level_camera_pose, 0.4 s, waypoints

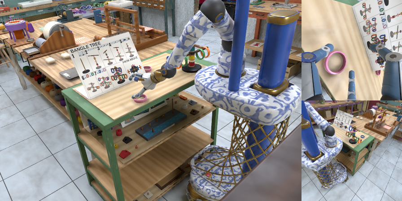R -121 629 1195, -67 57 47, 27 -41 87, 100, tips 0 -59 147, 50 29 147, -50 29 146. Base. Camera 1560, -4 51 86, 100 7 0
R470657549433557547527459587100t500500500i500500500m500500500 B500500500

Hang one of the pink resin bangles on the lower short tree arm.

R471666549433557547527459587100m500499500
